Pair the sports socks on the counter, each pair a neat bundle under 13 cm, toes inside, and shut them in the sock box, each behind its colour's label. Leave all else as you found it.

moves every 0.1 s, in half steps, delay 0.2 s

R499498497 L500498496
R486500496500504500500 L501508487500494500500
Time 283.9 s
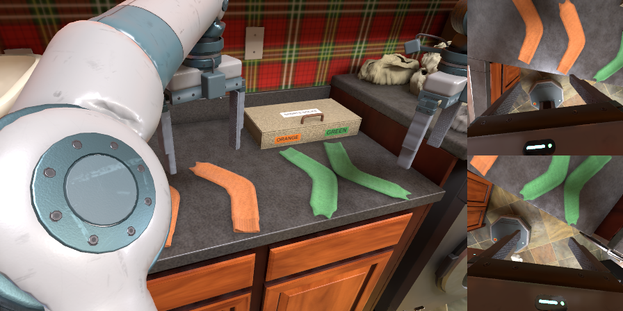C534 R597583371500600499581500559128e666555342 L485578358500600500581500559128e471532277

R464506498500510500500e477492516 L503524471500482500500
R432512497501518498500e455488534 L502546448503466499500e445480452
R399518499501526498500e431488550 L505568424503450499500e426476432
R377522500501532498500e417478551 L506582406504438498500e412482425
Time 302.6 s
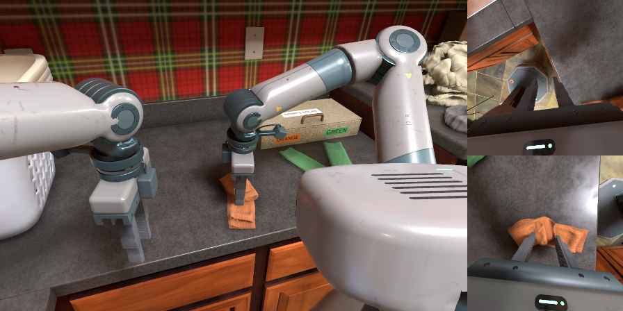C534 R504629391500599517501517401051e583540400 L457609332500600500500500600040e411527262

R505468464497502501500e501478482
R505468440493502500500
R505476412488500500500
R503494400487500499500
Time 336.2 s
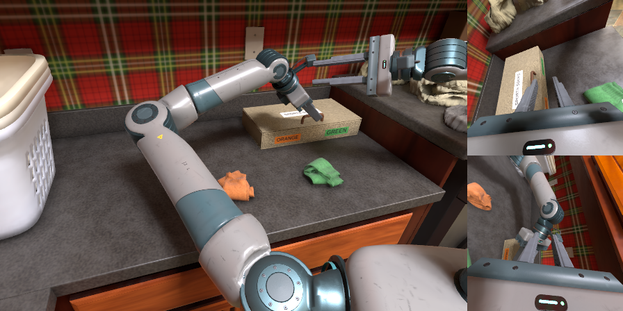C534 R552560431422532553500414551034e679533355 L566600456564567538529526408040e453579390

R522538526484514463500e465518540
R522540513483508462500e465520540
R521538500480502463500e466520538
R520538489479498465500e467522536
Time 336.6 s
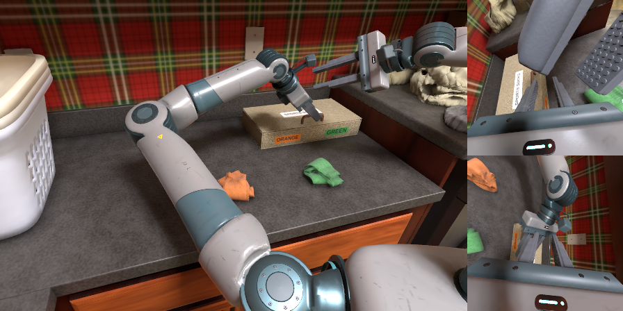C534 R556566438435550558491419559034e675535360 L566600456564567538529526408040e453579390

R519536479478494466500e467522536
R520538470474490469500e470524536
R519538463472486472500e471526534
R520540458468484475500e473530535
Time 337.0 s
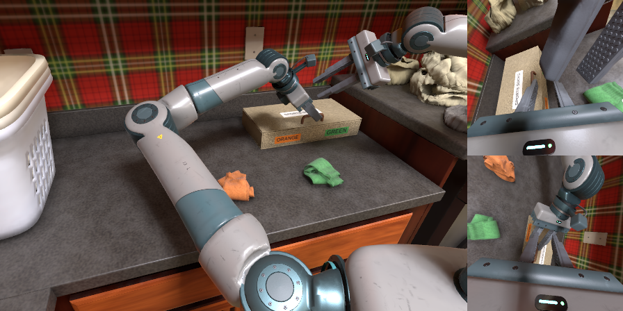C534 R559574437449571549472433569034e668539367 L566600456564567538529526408040e453579390

R522542455466482478500e474534536
R523546453463482481500e478538538
R524554451461482484500
R523560453456484488500
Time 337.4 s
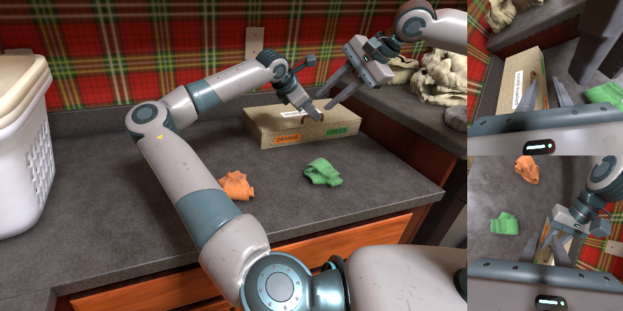C534 R562580431456584532458449575034e665543371 L566600456564567538529526408040e453579390

R523566460455486494500
R520564465456490500500
R518560473461494503500e498554531
R515554479466498503500
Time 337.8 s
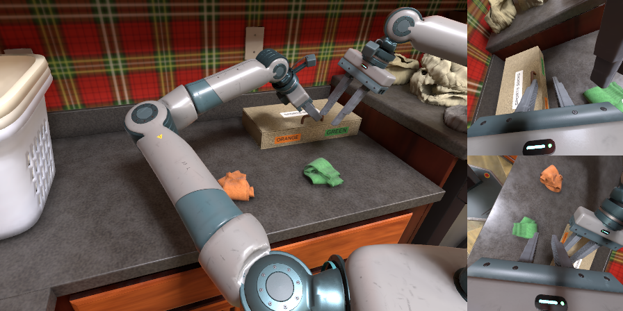C534 R566592423461592502446475581034e663553379 L566600456564567538529526408040e453579390

R512548484471502502500
R510542487476502502500
R509536489480502502500
R508528491482502503500e499528513
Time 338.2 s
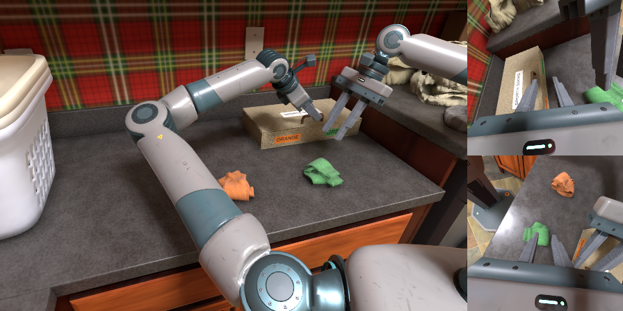C534 R568602420459590483446491584034e663561383 L566600456564567538529526408040e453579390

R507520492487502502500
R506512494490502501500
R503506495
hold
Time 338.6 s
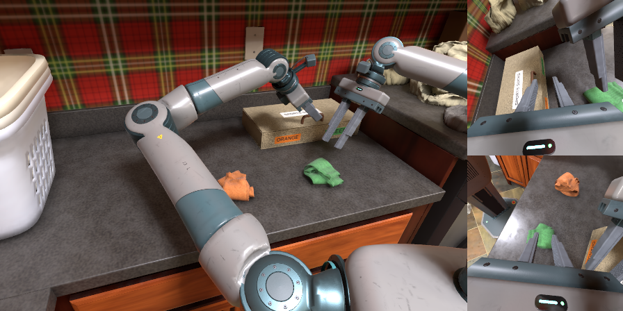C534 R569606419458587475447499585034e664564384 L566600457564567538529526408040e453579390

hold
hold
R507516500500500500540 L501504514500500500495
R513534501500500500540 L501510533500502500500
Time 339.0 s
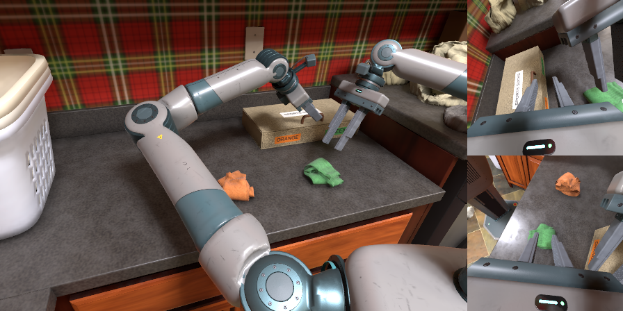C534 R570607418458587473447500585034e664565384 L566600456564567538529526408040e453579390

R519560504500500500540 L504522560
R517576503500500500540e521540508 L509528572501502503500
R505576496502500501540 L517534563501502503500
R491568488502500501515 L522532545
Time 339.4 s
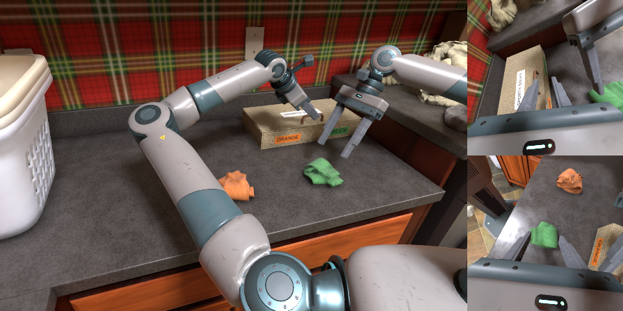C534 R571614419458587473447500585098e667570385 L566602463564567537528525407035e457582394

R481558482 L529532526
R474554480 L528528519
R479544485 L527524513
R485534486e491514508 L522518510
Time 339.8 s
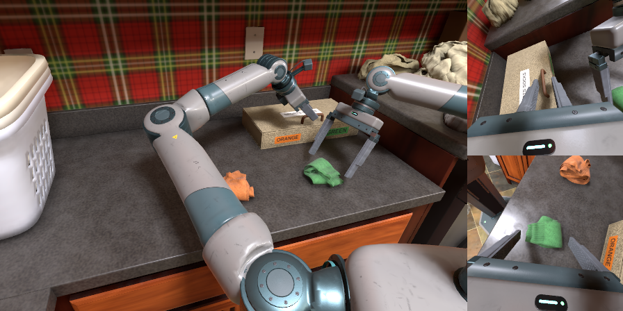C534 R570625418457587474447500585128e668574386 L569607471564568537526526407035e461584397

R491518492500500500500
R497506494 L507502500
hold
hold
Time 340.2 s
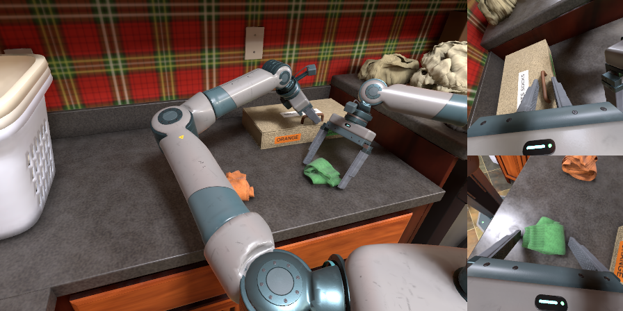C534 R567632416458587474447500585128e667577387 L573611474564568537527526407035e464586399

hold
R503498499500500500460 L502498497500500500465
R501498498500500500460
R501498498500500500460
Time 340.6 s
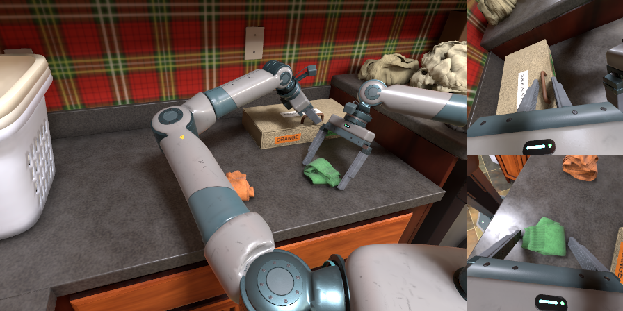C534 R567632416458587474447500585123e667577387 L573611474564567537527526407015e464586399

R502498497500500500460
R502498497500500500490
R502498497500500500490
R501498498500500500490
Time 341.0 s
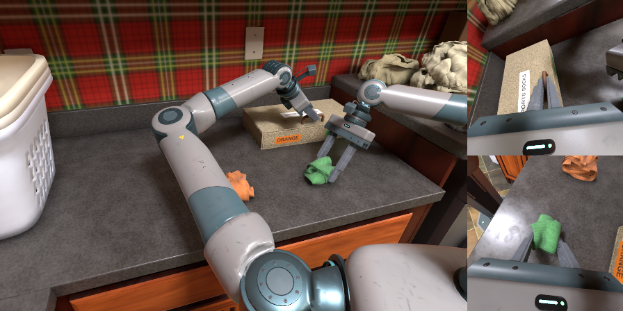C534 R567632416458587473447500585067e667577387 L573611474564567537527526407009e464586399

R501498498500500500490
R501498498500500500490
R502498497500500500490
R502498497500500500490
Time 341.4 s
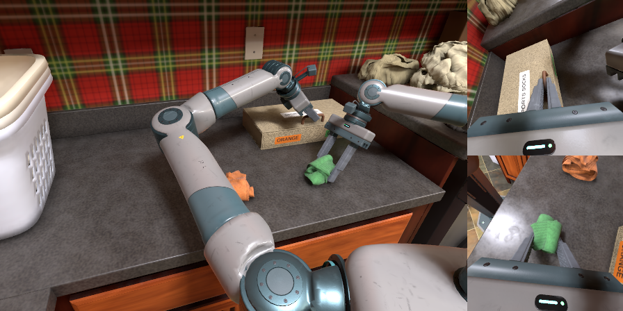C534 R567632416458587473447500585048e667577388 L573611474564567537527526407009e464586399

hold
R501498498502500501497
hold
hold
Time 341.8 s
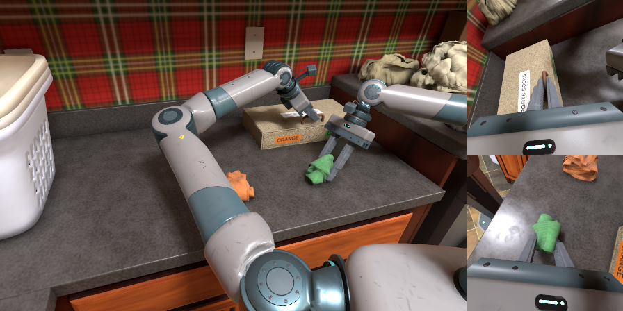C534 R567632416458587473447500585036e667577388 L573611474564567537527526407009e464586399

R501498498500500500500 L502498497
L501492498502500501500
R504490500 L500470504508500502500e504482498
R511478504 L496444511514500504500
R523452509 L490414524522500506500
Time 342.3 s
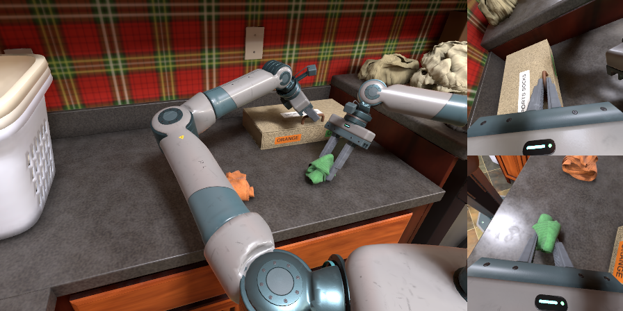C534 R567632416458587473447500585035e667577387 L573611474564567537527526407009e464586399

R530428513 L487404534525500508500
R524406514500502500500e495460488 L484398547528500507500
R515400514500506500500e493452484 L481400556530500508500
R510414522501520503500e500456484 L478406566530500508500
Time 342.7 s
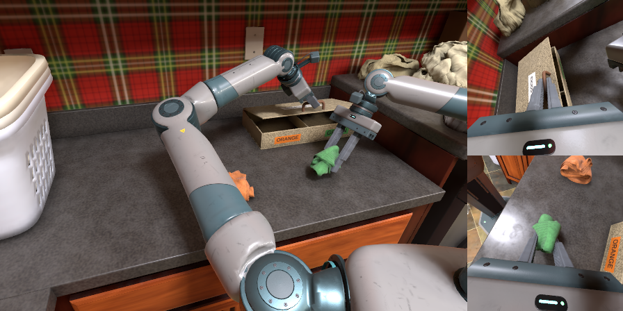C534 R570624418457587474447500585035e668574386 L572598478562565544525537411010e465580398

R512442535501536505500e520470482 L475414571531498506500
R519468551502550508500 L474424577531498506500
R524484558502560508500 L474434577528498507500
R525492563504564509500 L480452562524498507500
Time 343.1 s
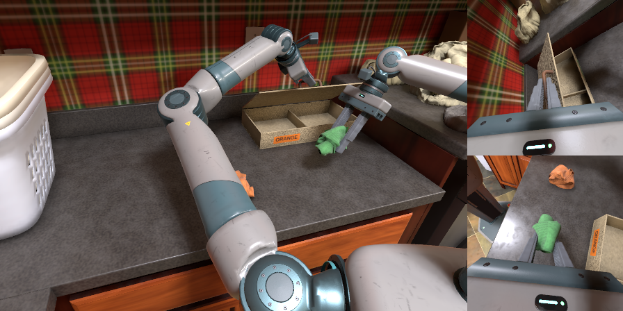C534 R572610423453586480459499591035e669567383 L568583489560559554522552418010e470574399

R527496564504566509500e544486472 L486470540
R526494566504564509500e538482471 L494484518511498502500
R529494565503564511500e533478471
R529494565504564509500
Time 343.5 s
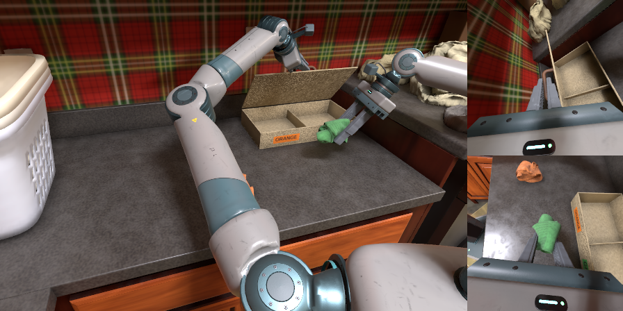C534 R577609434445584501496496600035e677564379 L564575500558555561521562424010e474573400

R532494565504566509500
R532494565504566509500
R533494566504566509500e497458477
R533494566504564509500e484452479
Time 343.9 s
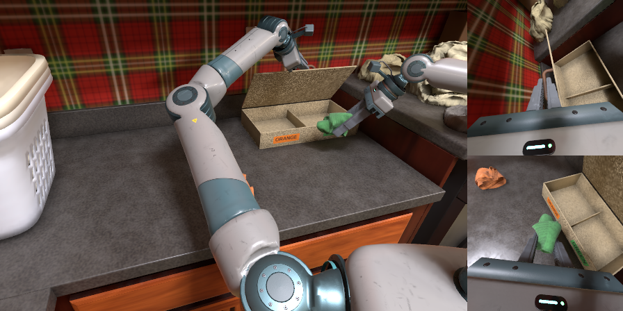C534 R582609446445580524534496594035e682559374 L564575500557554562521563426009e474573400

R534494564504564509500e472444481
R535494562504564509500
R534494564504564509500
R525496572502556508500
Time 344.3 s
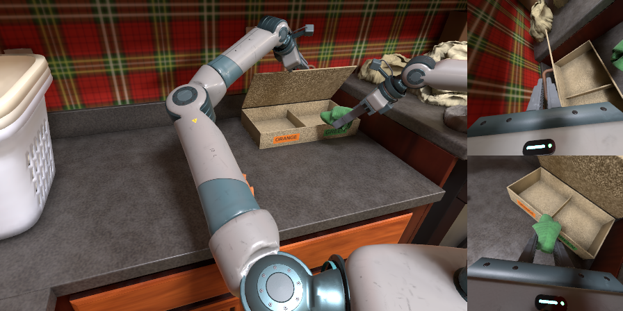C534 R588608459456577547571498570035e679548368 L564575500557554562521563426009e474573400

R513498584501544505500e428486525
R493500603501528503500e421522551
R476504616e416552569
R470512619e417576579
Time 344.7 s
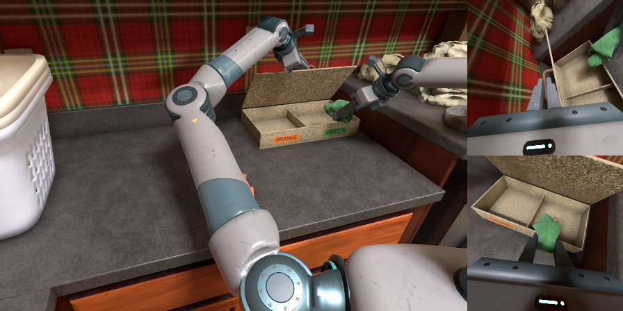C534 R591608474468575558588500548035e668544371 L564575500557554562521563426009e474573400

R468524611e417582574
R477546584e435578559
R484568555e458570545
R492582530e479560532
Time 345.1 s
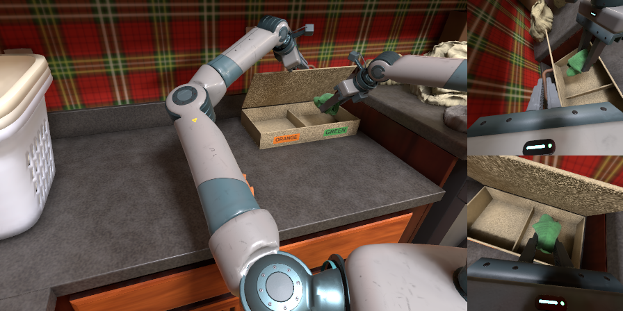C534 R585612493469575558589500546035e655556383 L564575500557554562521563426009e474572400

R495582516e489550523
R499568506
R499552502
R501528498
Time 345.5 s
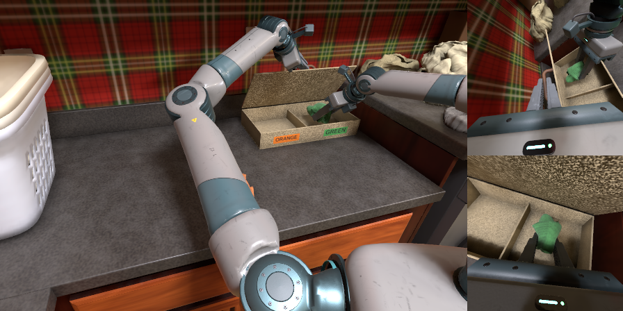C534 R584625498469575559589500546035e652563387 L564575500557554562521563426009e474572400

hold
hold
hold
hold
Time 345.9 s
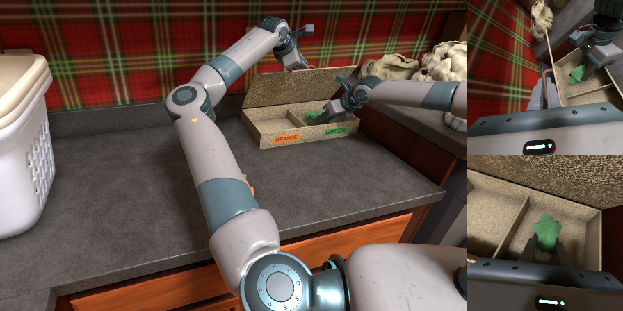C534 R584630498469575559589500546035e652566388 L564575500557554562521563426009e474573400

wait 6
R502498497502500501540
R502498497502500501540
R502498497500500500540
R501498498500500500529
R499498497
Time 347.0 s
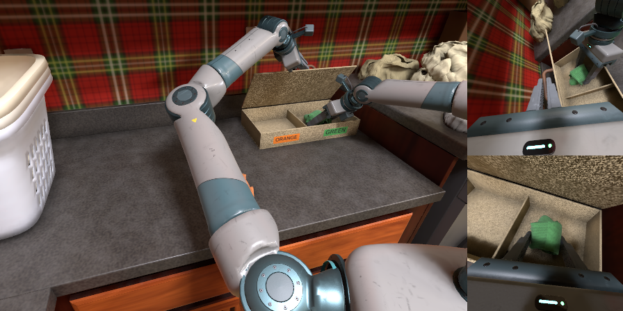C534 R584630498469574559589500546080e653566388 L564575500557554562521564426009e474573400

hold
R500496496
R503490495
R503478490
R506456482
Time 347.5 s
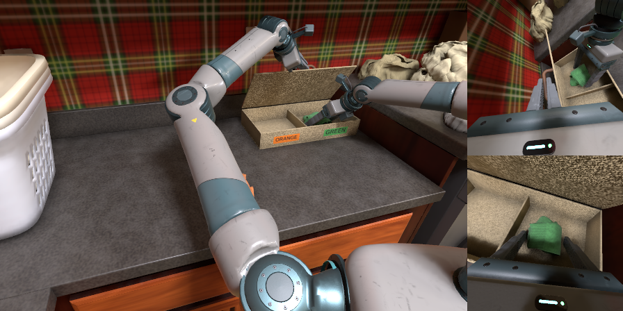C534 R584630498469574559589500546100e653566388 L564575500557554562521564426009e474573400

R508432470
R515416455e522446471
R520414438
R524432415
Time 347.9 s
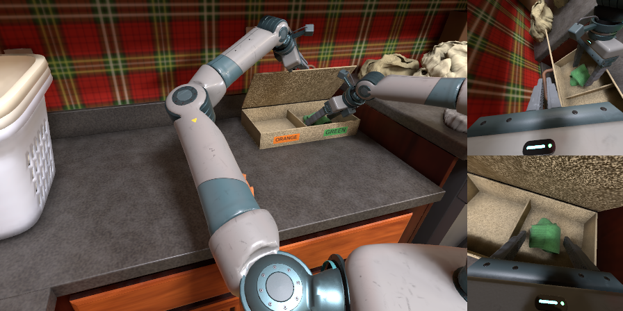C534 R584624496469574559589500546100e654562386 L564575500557554562521563426009e474573400

R529456394
R530476381498498499500e563436435
R520488378498494499500e556442435
R486494385497484498500
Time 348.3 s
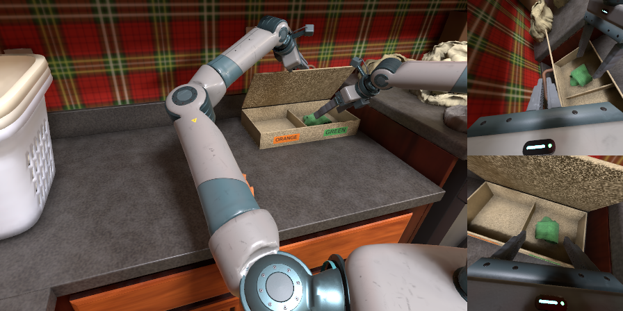C534 R589612481469574560589500546100e665546374 L564575500557554562521564426009e474573400

R450498395496474495500
R415500407495464493500
R398500413495460493500e484508516
R388500414495456493500e473514523
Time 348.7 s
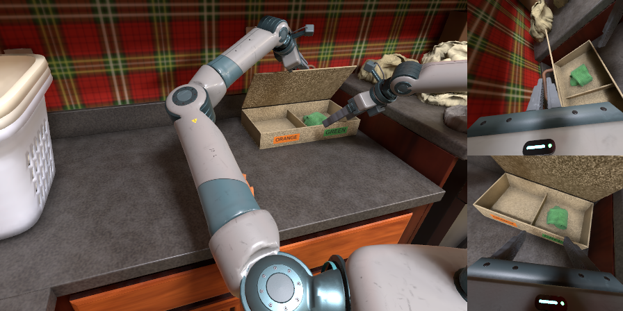C534 R586611462465575556584499554100e670540367 L564575500557554562521564426009e474573400

R388500414495456493500e468516528
R388498414496456495500e466522531
R388498414496456495500e459524534
R388498414496456495500e452524535
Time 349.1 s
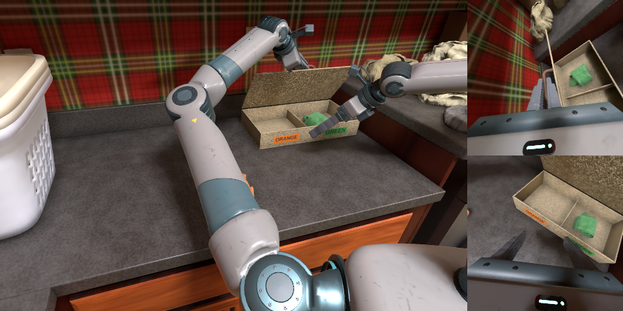C534 R569611449457578546570497571100e666541369 L564575500557554562521564426009e474573400

R389500412495456493500e444526537
R391498413497456494500e439528536
R393498414497456494500e435528536
R393500414496456495500e429530535
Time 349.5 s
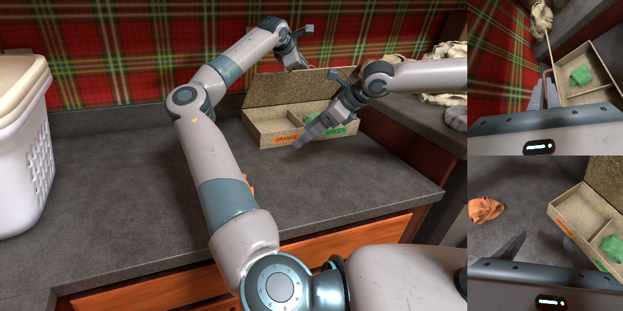C534 R547611433450581529546496589100e655544375 L564575500557554562521564426009e474573400

R393498414496456495500
R394500412497456494500
R395498414497456494500
R395498414495456493500e399532522
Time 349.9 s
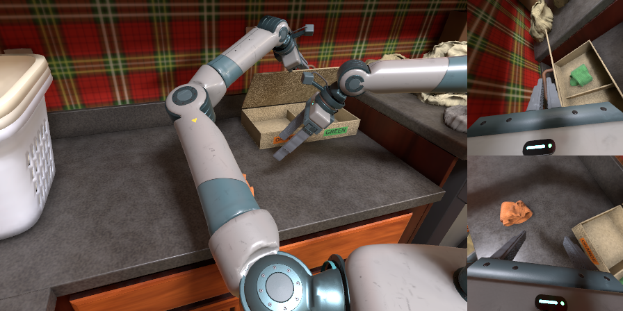C534 R529611418447584514521497598100e642548380 L564575500557554562521564426009e474573400

R398498417496458495500e396530516
R412498428496464495500 Le503496499
R434498443498474496500
R464496467498484499500
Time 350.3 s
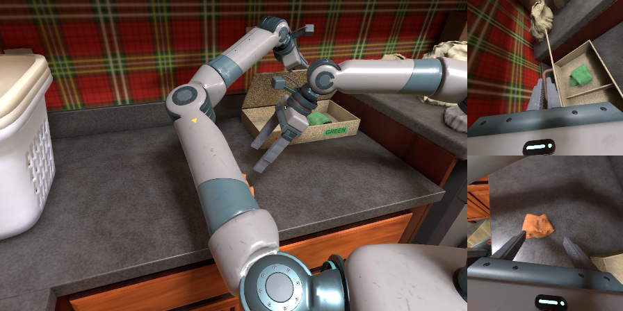C534 R513611406449586500498499600100e629552383 L564575500557554562521564426009e474573400

hold
R499498495
hold
hold
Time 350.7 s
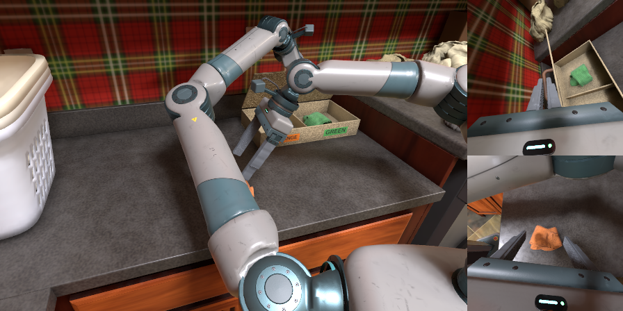C534 R504611399451587492485500599100e620554383 L564575500557554562521564426009e474572400

R510510503500500500528
R520526509
R524546514
R520558514
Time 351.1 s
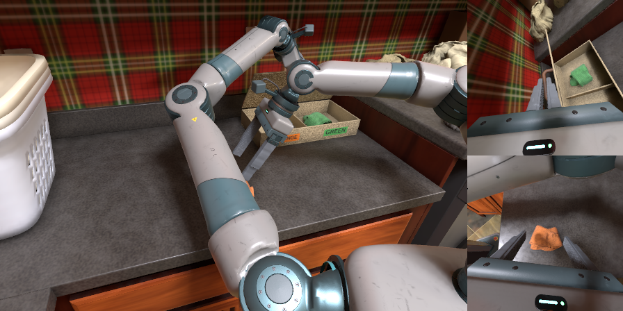C534 R504612399451587492485500599100e620555384 L564575500557554562521564426009e474572400

R504560509e502534517
R489558503e486528513
R477554496
R474552494
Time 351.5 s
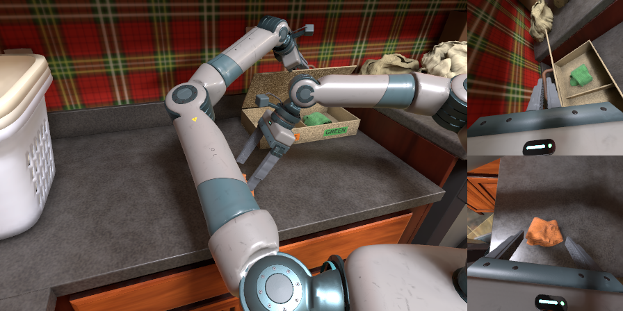C534 R507622402451587492485501599126e623560387 L564575500557554562521564426009e474572400

R476542493
R482530494
hold
hold
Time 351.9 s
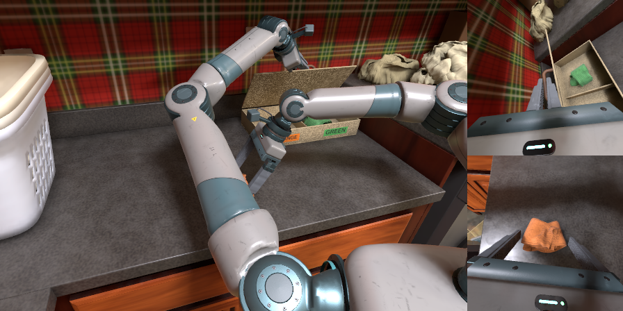C534 R502631401451587492485501599128e618565388 L564575500557554562521564426009e474571400

hold
R502498497
hold
R502498497502500501460
R501498498502500501460
R501498498500500500460
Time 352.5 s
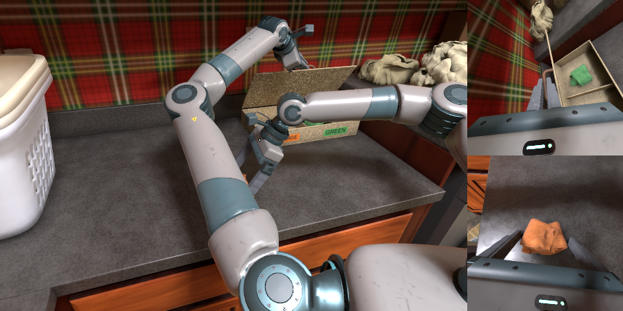C534 R501632401451587492485501599128e617565388 L564575500557554562521564426009e474571400

R501498498500500500490
R502498497500500500490
R502498497500500500490
R502498497500500500490
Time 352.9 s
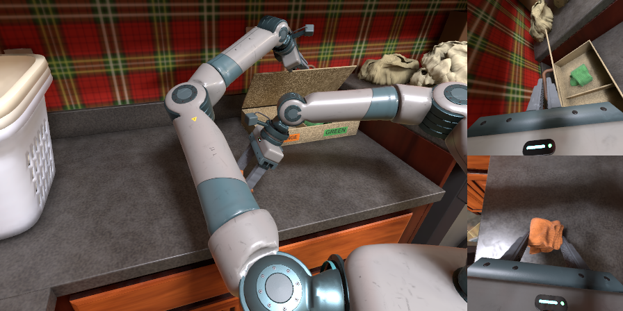C534 R501632401451587492485500599077e617565388 L564575500557554562521564426009e474571400

R502498497500500500490
R502498497500500500490
R501498498500500500490
R501498498500500500490
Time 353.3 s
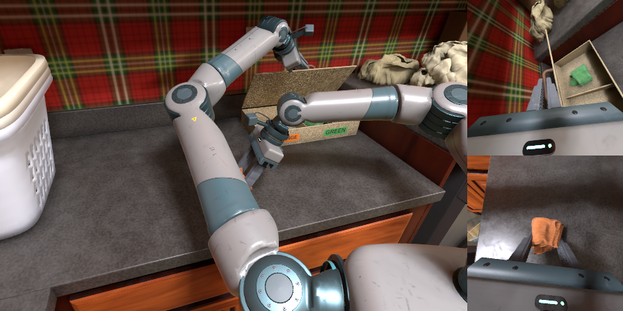C534 R501632401451587492485500599058e617565388 L564575500557554562521564426009e474571400

R501498498502500501490
R502498497502500501490
R504498498500500500497
hold
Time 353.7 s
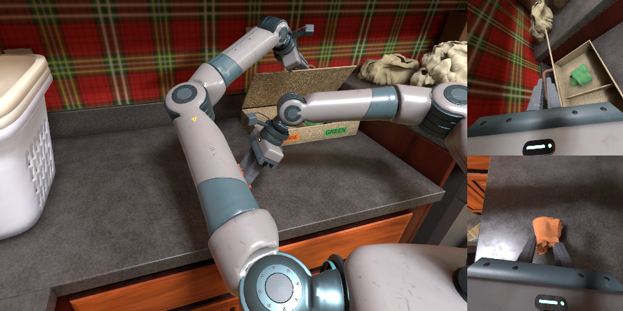C534 R501632401451587492485500599039e617565388 L564575500557554562521564426009e474571400

R501498498500500500500
hold
hold
R502496497
